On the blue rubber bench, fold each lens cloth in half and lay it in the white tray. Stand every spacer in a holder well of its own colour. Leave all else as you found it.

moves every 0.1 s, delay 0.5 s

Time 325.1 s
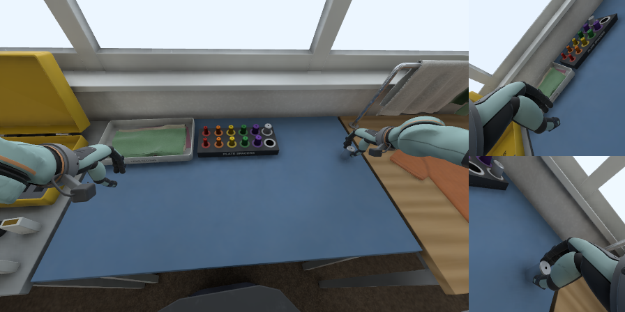C553 R601613345499600505486495599022t512520605i518555606m504553606e629541256 L437587298500600500497500400020t513477605i518445605m503444605e372566242 E492538

hold
hold
hold
hold
R499498499
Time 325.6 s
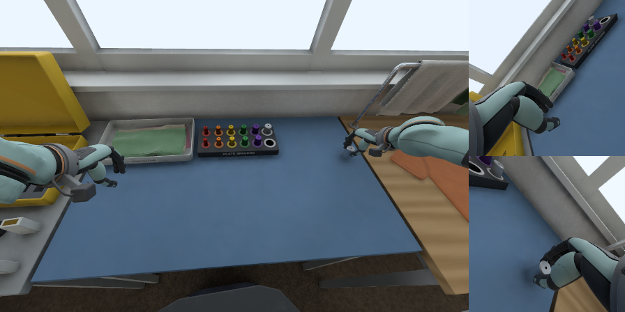C553 R601613345499600505486495599020t512521605i518554606m504553605e629541256 L437587298500600500497500400020t513477605i518445605m503444605e372565242 E492538

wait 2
R499493499
R499486499
R499478499
R497474499
R486476500
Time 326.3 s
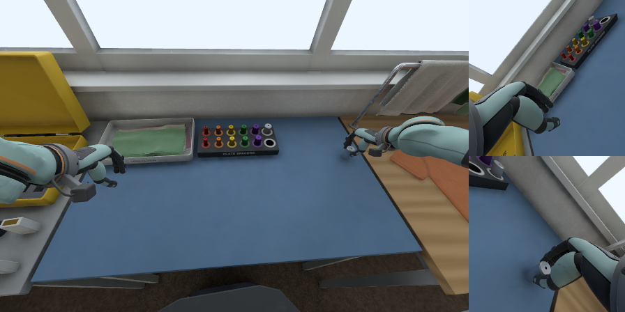C553 R601613345499600505486495599020t512521605i517554606m504553606e629541256 L437587298500600500497500400020t513477605i518445605m503444605e372565242 E492538

R472481503
R462490504
R458496505e495517520
R456498505
R455498505
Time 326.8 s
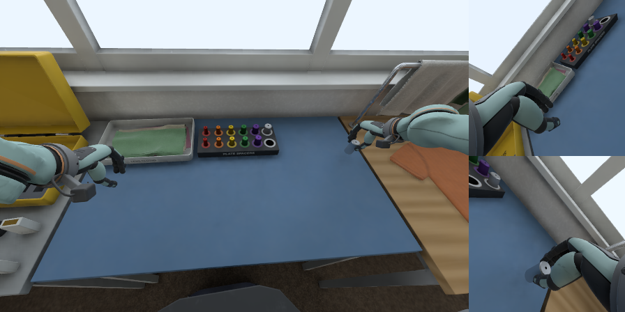C553 R598603345499600505486495599020t512521605i517554606m504553606e629536255 L437587298500600500497500400020t513477605i518445605m503444605e372566242 E492538

R456498505
R456498505
R456498504
R456498504
R458498505
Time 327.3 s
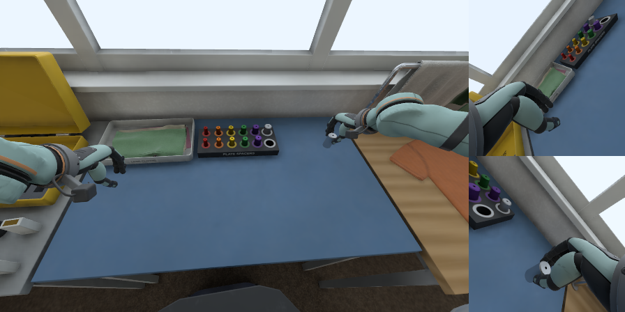C553 R575601349499600505486495599020t512521605i517554606m504553606e625546266 L437588298500600500497500400020t513477605i518445605m503444605e372566242 E492538

R460498504
R463498504
R468499503
R475502502
R481505501
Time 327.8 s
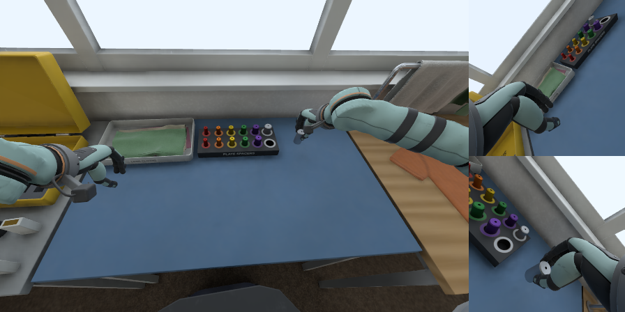C553 R551601352499600505486495599020t512521605i517554606m504553606e615556281 L437587298500600500497500400020t513477605i518445605m503444605e373566241 E492538

R489507500
R495508500
hold
R500500499
hold
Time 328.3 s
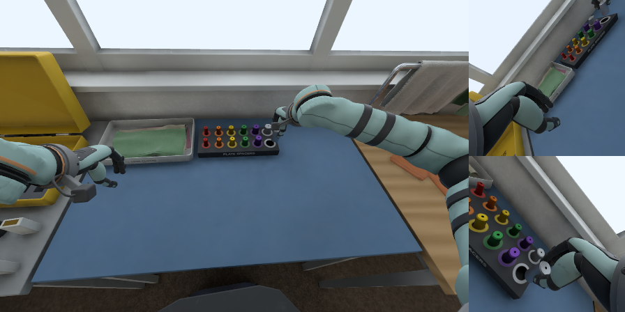C553 R535603354499600505486495599020t512521605i517554606m504553606e604562290 L437588298500600500497500400020t513477605i518445605m503444605e373566241 E492538

hold
R501499498
R501500498
R500502499
R500504499
R500506499
R501507499
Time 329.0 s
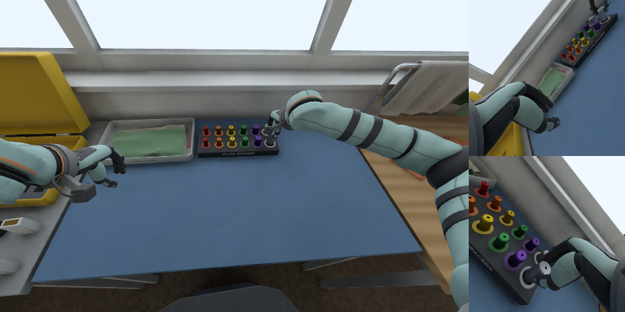C553 R534606354499600505486495599020t512521605i517554606m504553606e603564291 L437587298500600500497500400020t513477605i518445605m503444605e373566241 E492538

R501506499
R500504498
R500502498
R500501499
hold
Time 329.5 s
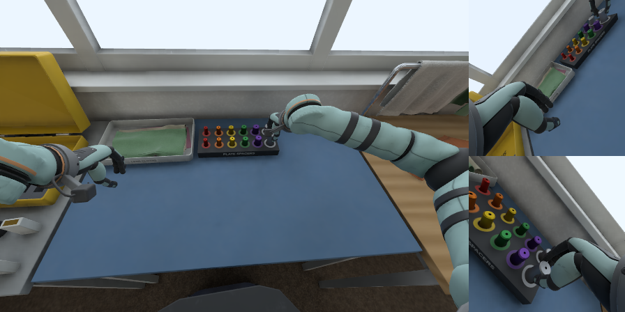C553 R534609354499600505486495599020t512521605i517554606m504553606e603565290 L437588298500600500497500400020t513477605i518445605m503444605e373566241 E492538

hold
hold
Rt500506499i500496499m500498499
Rt499500500i500499500m500499500
Rt500499500i500501500m500501500
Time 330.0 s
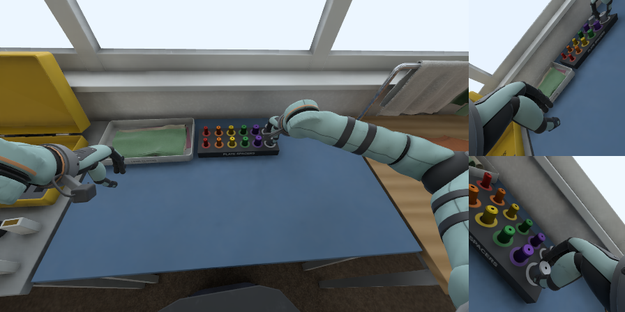C553 R534611354499600505486495599020t512521605i517554606m504553606e603567290 L437587298500600500497500400020t513477605i518445605m503444605e373566241 E492538

Rt500499500i500502500m500502500
R500499499t500498500i500503500m500503500
Rt500498500i500503500m500503500
Rt501494499i500508499m500509499
Rt501496499
Rt501499500i500505500
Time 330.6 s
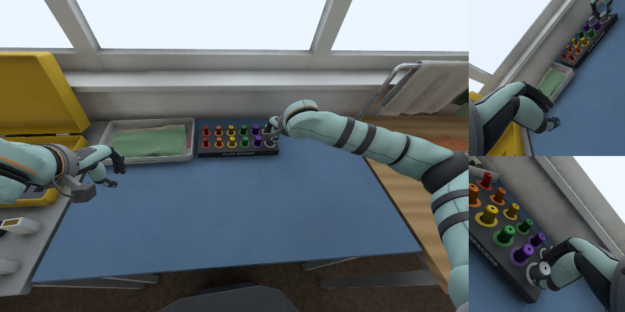C553 R534611354499600505486495599023t512519605i518555606m504554606e603567290 L437588298500600500497500400020t513477605i518445605m503444605e373566241 E492538

Ri500501500m500502500
hold
hold
R501489499
R501479499
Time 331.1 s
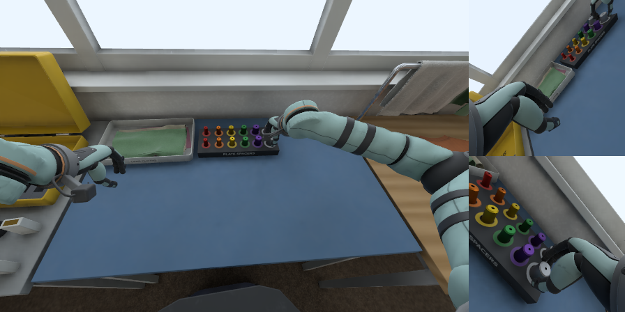C553 R534611354499600505486495599036t513514604i518563605m504563605e603567290 L437588298500600500497500400020t513477605i518445605m503444605e373566241 E492538

R502473496
R504472493
R508476487
R511482482
R508489487
hold
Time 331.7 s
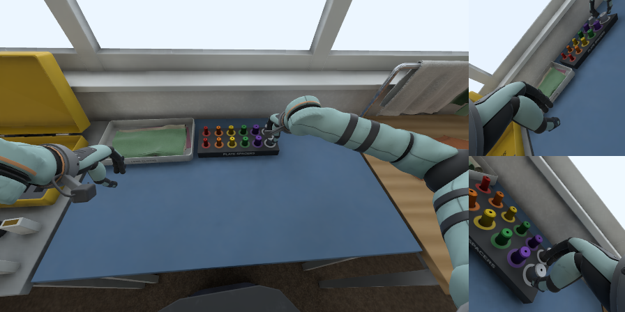C553 R534606353499600505486495599035t513516605i518563605m504563605e604563290 L437587298500600500497500400020t513477605i518445605m503444605e373566241 E492538

hold
hold
R512494488499499500500t500498500i500503500m500502500e511489491 Lt500503500i500497500m500497500
R524488476499498500500t500492500i500508500m500508500 Lt500508500i500491500m500492500
R528486472499497500500t500487500i500513500m500513500 Lt500514500i500486500m500486500
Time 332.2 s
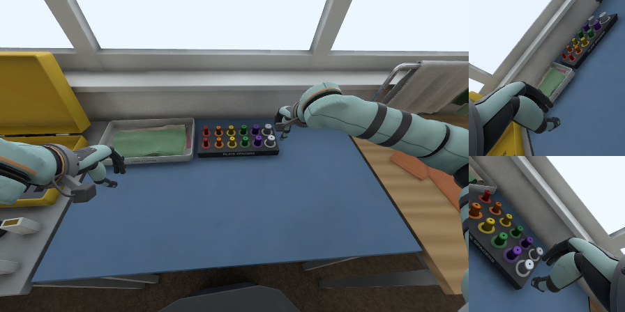C553 R538597348499600505486495599035t513516605i518563605m504563605e608558288 L437587298500600500497500400020t513477605i518445605m503444605e373566242 E492538

R528486473498497499500t500484500i500515500m500515500 Lt500515500i500485500m500485500
R527486474497497499500m500511500
R525487474497497500500 Lm500495500
R521490479498497500500
R516492484i500501500
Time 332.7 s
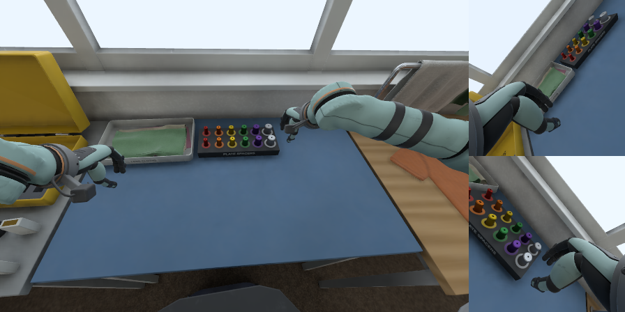C553 R545594341499600504484496599043t513512605i518567606m503567605e617550279 L437587298500600500497500400029t513481605i518440605m503440605e373565241 E492538

R508495491499499500500
R502497497
hold
hold
hold
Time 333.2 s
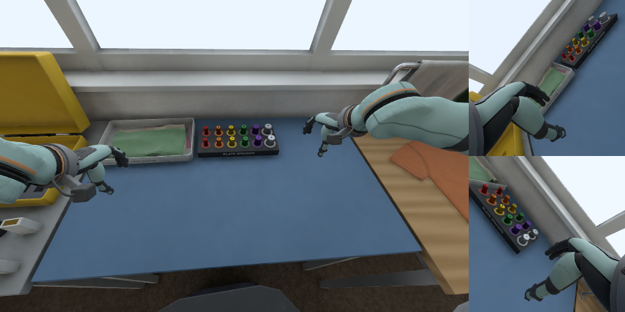C553 R558588329500600501478499598070t513498605i518580606m503580605e626537263 L437587298500600500497500400054t513494605i518427605m503427605e373566242 E492538

hold
hold
hold
hold
hold
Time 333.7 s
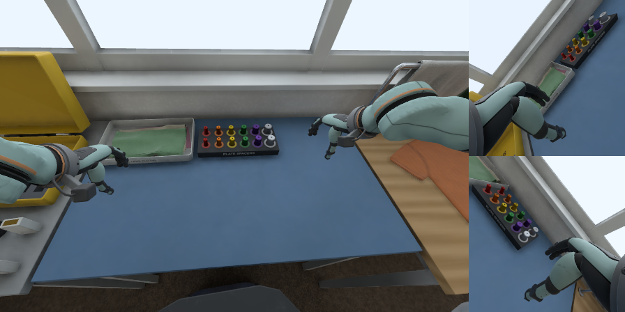C553 R559587327500600500478500597071t513498605i518581606m503580605e626536262 L437587298500600500497500400055t513494605i518427605m503427605e373566241 E492538

hold
hold
hold
hold
hold
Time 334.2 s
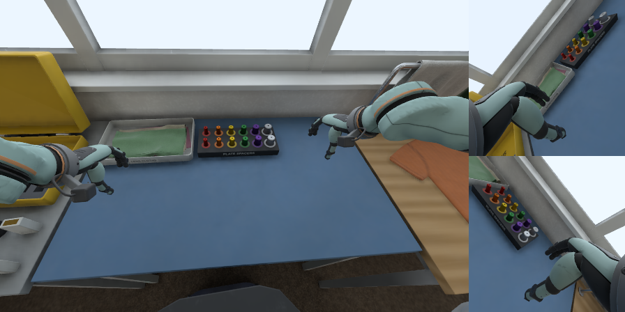C553 R559587327500600500478500597071t513498605i518581606m503580605e626537262 L437587298500600500497500400055t513494605i518427605m503427605e373566242 E492538

hold
hold
hold
hold
hold
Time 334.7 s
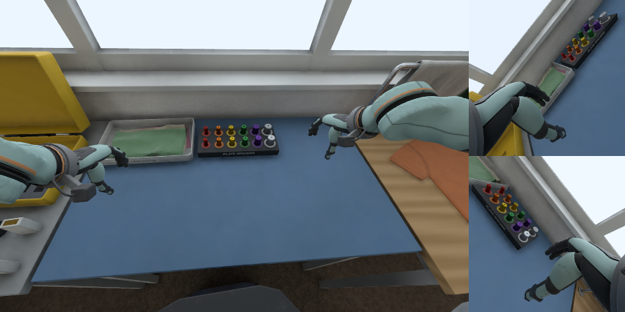C553 R559587327500600500478500597071t513498605i518581606m503580605e626537262 L437587298500600500497500400055t513494605i518427605m503427605e373566242 E492538

done
